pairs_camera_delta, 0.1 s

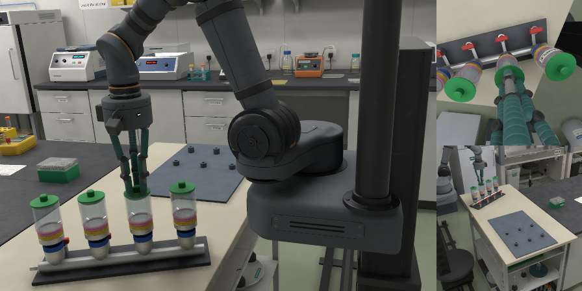R -181 87 934, 5 95 31, 80 -22 55, 19. Base. Camera 564, -6 -95 -31

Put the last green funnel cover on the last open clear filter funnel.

position x=+0 y=+0 z=+0 grip=+9 | base forward=+0 left=+0 turn_left=+0.0
